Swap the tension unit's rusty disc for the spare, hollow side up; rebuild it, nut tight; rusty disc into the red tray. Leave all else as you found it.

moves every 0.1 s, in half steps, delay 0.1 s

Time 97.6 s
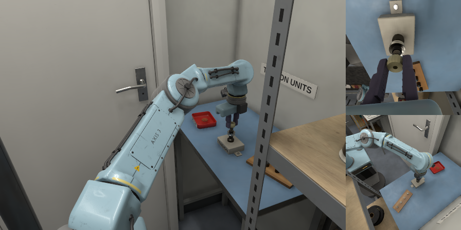C529 R555633455500600500590500544023e501574395

R502504490500596500500
R499504489500598500500
R497504490500596500500e477512512
R495504491498598501500
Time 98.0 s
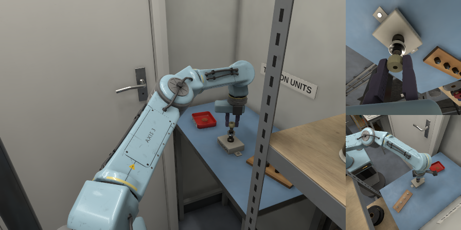C529 R556633453500600500597500477023e497575396

R494504492498598501500
R494504492500596500500
R493504495500584500500
R494504496498564501500
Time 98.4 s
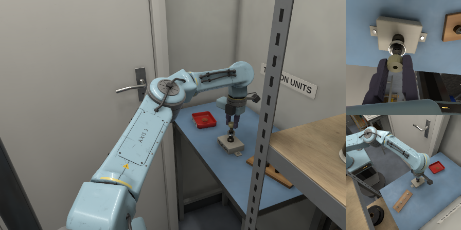C529 R555633451500600500558500418023e493577398

R496504497498534501500
R499504498500512500500
hold
hold
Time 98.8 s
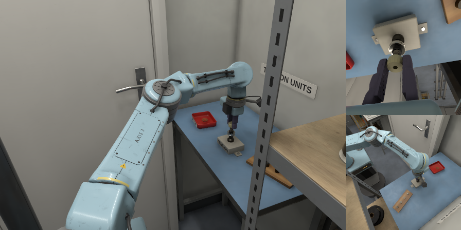C529 R554633451500600500532500405023e491578399

R501502497500500500510
R503500496500496500508
R504500496500474500500
R506500499500444500500
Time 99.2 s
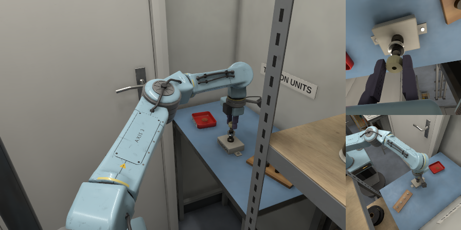C529 R554633451500600500532500405031e491578399

R509500504500418500500
R511498508500402500500
R508498512500394500500e527498491
R505500513500392500500
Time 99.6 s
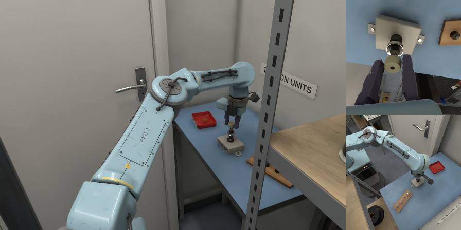C529 R556633451500600500579500438031e495576397

R503502514500390500500
R502500513501392502500
R498500514501390502500
R496498513502392499500
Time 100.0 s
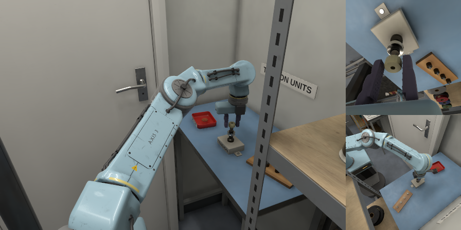C529 R557633454500600500599500516031e501576395

R492498511502392499500
R489500510500390500500
R488502508500390500500
R487500505500392500500e496490500
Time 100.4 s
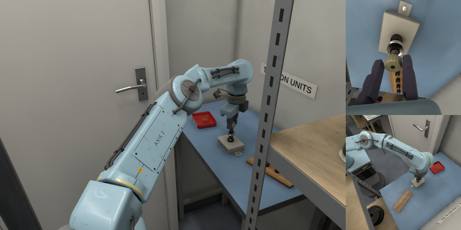C529 R555633457500600500555500584031e503574394

R487498500500394500500e491486500
R485500501500392500500
R487500496500392500500
R487500493500390500500
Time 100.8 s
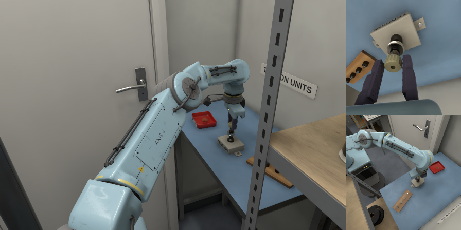C529 R552633457500600500476500597031e502571393

R489500492500390500500
R491500491500390500500
R494500487500394500500
R495498487503392501500
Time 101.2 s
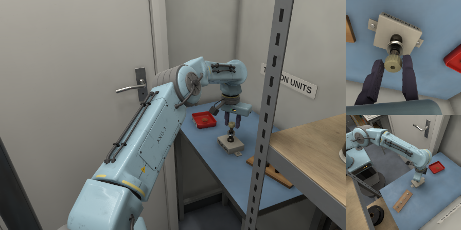C529 R550633456500600500412500548031e503565391

R499500485501390502500
R502500486500392500500e511480486
R505500488502392499500e513484487
R508498489502392499500e519486484
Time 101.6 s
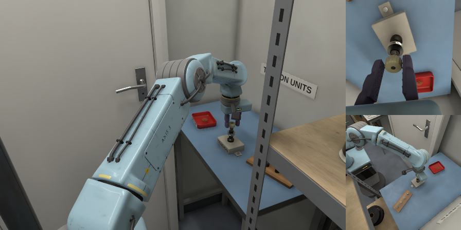C529 R550633453500600500405500468031e506560388

R512500487500392500500
R512500492500394500500
R513500495503392501500
R513498498503396501500
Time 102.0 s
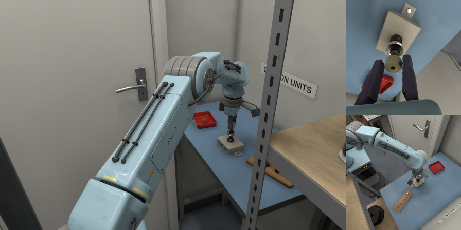C529 R551633450500600500459500409031e511558384

R512498501500412500500
R507500505500430500500
R504502504500460500500
R501500502500486500469
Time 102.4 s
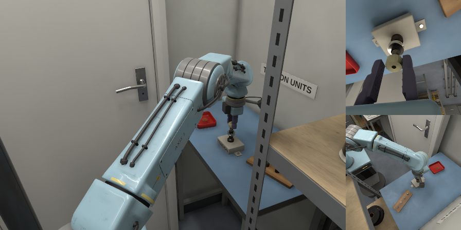C529 R554633451500600500525500403031e516559382

hold
hold
hold
hold
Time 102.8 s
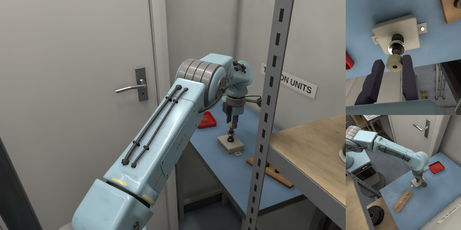C529 R554633451500600500531500405031e516560382

hold
R500502500
hold
hold
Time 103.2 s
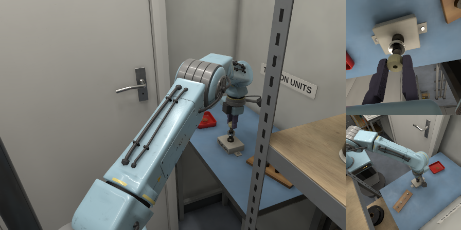C529 R554633451500600500531500405023e516560382

hold
R497502499500528500500
R496502500500558500500
R492502502500580500500
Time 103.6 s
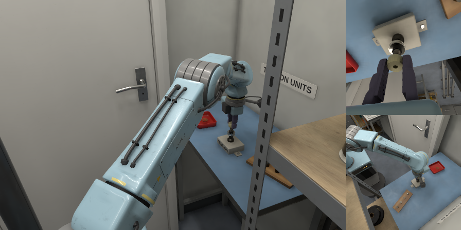C529 R554633451500600500517500401023e515560383

R492502502500596500500e474496515
R491502505498604501500
R492502506498608501500
R493502508498610501500
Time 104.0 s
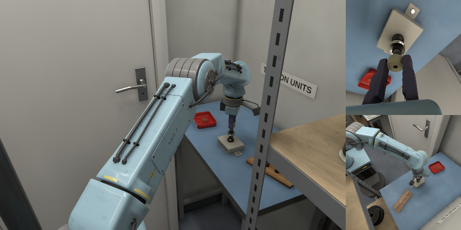C529 R552633451500600500447500415023e511559385

R494502510497608499500
R496502511497610499500
R497502513498612501500
R501502511500610500500
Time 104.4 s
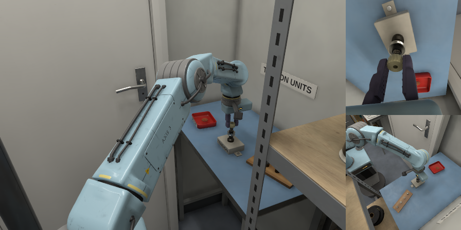C529 R550633453500600500402500481023e506560388

R504502512500610500500
R505502511498612501500
R507502510498612501500
R508502507500608500500e492526515
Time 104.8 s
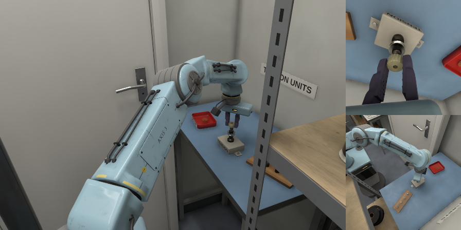C529 R551633455500600500420500561023e503565391

R510502506500608500500e491528513
R511502504498608501500
R512502501498610501500
R513502498498608501500
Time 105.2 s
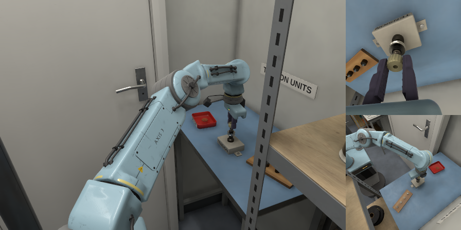C529 R553633457500600500490500599023e502570393

R512502496497610499500
R511502495497610499500
R510502493498610501500
R507502492498608501500
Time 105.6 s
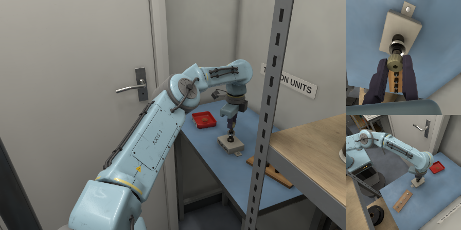C529 R555633456500600500567500574023e502574394

R506502490498608501500
R504502489498608501500
R501502488498610501500e478510509
R499504489500610500500e475512513
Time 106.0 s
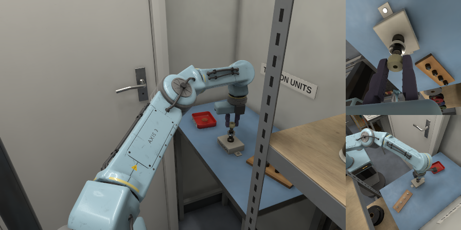C529 R556633454500600500600500501023e500575395

R496504488498610501500e475510508
R495504489498610501500e476512510
R494504492498606501500
R493502495498590501500
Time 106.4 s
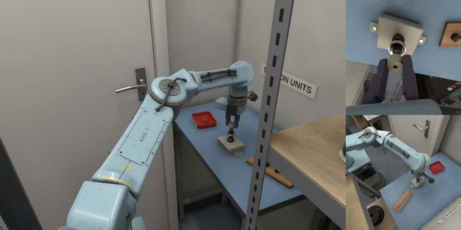C529 R555633452500600500568500427023e494577398

R494502496500570500500
R496502497499542498500
R499502498498516501500
hold
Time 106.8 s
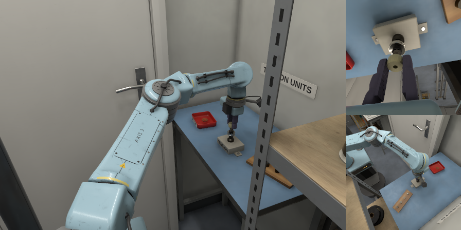C529 R554633451500600500530500405023e491579399

hold
R501502497499498498510
R503502496499494498508
R504502498500472500500
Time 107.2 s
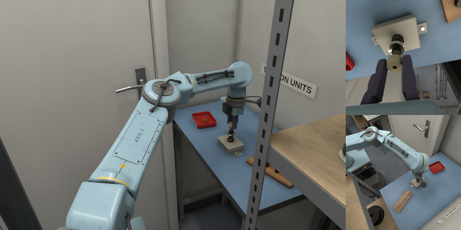C529 R554634451500600500530500405029e491579399

R507500501500444500500
R509500504500418500500
R510500506501400502500
R510498511501392502500
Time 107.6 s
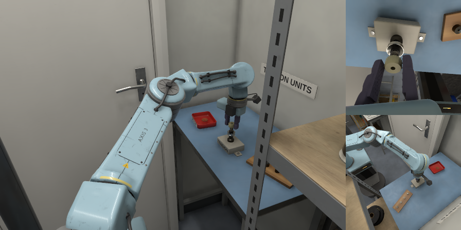C529 R555634451500600500571500430031e493577398

R506498513500392500500e527500491
R503500514500392500500e521506492
R500502513500390500500
R497500513500392500500
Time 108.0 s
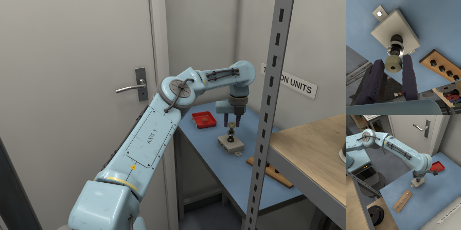C529 R556634454500600500600500505031e499576396

R496498513503392501500
R491498513501390502500
R491500509500392500500
R487502506500392500500
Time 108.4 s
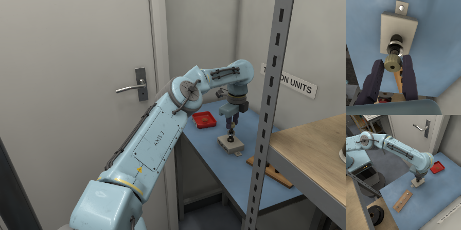C529 R555633457500600500564500576031e503576394

R487500505500390500500
R487500502500392500500
R487500500502392499500
R487500496500394500500e489476496
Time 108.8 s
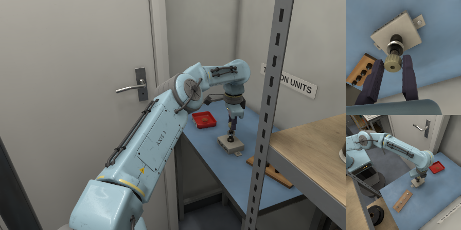C529 R553634457500600500486500599031e503573393

R487498493500394500500e491476496
R489500492501390502500
R490500489500390500500
R494500487502392499500
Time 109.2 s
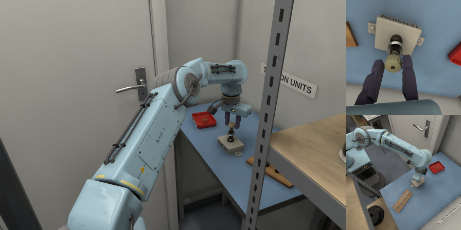C529 R550634456500600500418500557031e502567392

R494498487500392500500
R500498487500392500500
R502500486500390500500
R506500486502390499500
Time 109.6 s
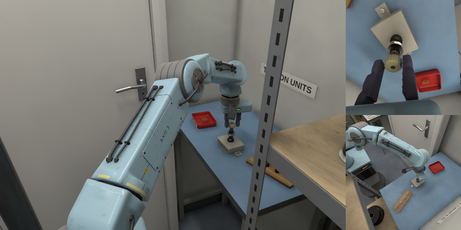C529 R549633453500600500402500479031e504561389

R508500489503390501500e518486487
R509500491501392502500
R510500493500392500500
R514498493502394499500
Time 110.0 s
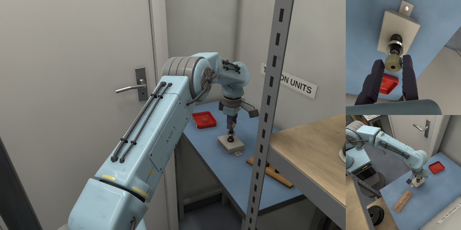C529 R551634451500600500449500414031e509558386

R514500497502396499500
R512500501500410500500
R509500504500430500500
R504500504501458502500
